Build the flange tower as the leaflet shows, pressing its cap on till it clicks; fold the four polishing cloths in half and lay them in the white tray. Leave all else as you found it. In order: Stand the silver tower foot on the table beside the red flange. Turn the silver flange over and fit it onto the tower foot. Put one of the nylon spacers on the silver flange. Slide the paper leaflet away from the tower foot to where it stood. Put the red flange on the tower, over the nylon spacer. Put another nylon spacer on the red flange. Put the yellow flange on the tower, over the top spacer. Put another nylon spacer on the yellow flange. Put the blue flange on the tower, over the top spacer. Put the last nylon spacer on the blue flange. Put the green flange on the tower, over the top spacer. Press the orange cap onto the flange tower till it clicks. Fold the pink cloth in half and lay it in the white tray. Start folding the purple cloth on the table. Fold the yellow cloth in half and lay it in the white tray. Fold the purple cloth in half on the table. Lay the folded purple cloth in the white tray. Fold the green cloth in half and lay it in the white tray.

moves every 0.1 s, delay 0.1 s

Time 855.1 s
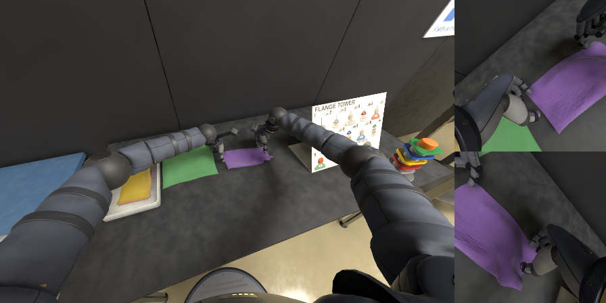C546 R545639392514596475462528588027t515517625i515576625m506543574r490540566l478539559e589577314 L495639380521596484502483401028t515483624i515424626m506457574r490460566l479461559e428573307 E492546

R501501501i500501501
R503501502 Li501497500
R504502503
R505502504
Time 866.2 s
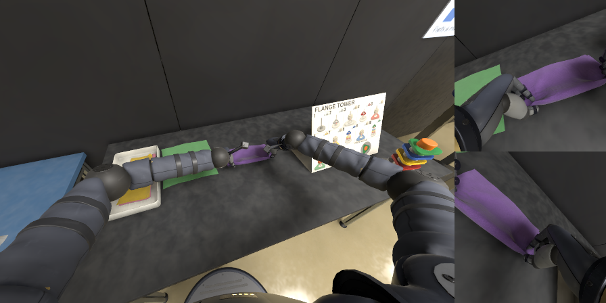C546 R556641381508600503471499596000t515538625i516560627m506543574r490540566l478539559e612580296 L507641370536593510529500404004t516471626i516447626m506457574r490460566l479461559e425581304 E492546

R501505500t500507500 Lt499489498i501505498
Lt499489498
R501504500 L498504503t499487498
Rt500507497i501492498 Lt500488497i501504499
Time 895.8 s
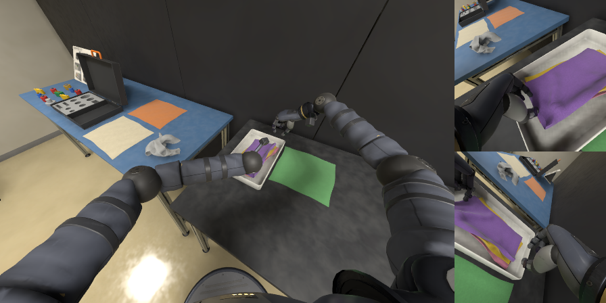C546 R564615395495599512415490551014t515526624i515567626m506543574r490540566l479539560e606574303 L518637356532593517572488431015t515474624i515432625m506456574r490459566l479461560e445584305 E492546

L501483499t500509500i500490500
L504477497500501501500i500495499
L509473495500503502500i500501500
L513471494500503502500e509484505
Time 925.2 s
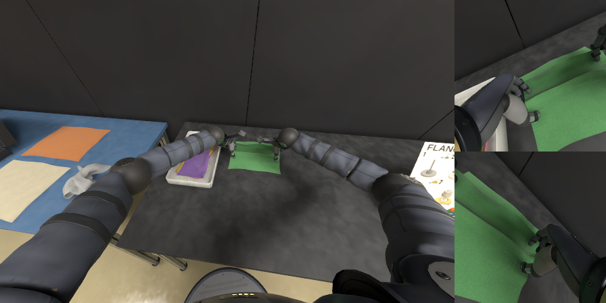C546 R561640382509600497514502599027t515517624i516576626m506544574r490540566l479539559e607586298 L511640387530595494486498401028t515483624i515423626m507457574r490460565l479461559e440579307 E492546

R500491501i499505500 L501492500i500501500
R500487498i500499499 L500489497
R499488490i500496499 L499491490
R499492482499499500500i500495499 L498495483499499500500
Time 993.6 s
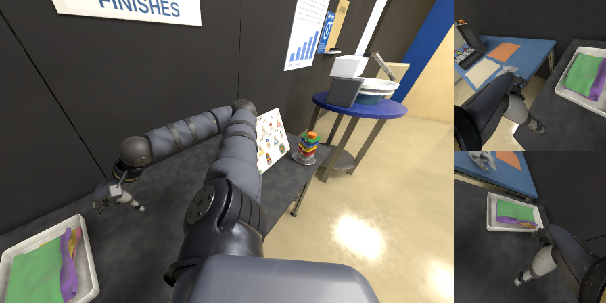C535 R421600319500600500401500486071t515488623i516605624m507543574r490540566l479539559e513544366 L392600229496595531599499514072t515512623i515394624m507456574r490460566l479461559e415565137 E414535

hold
hold
hold
hold
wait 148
done
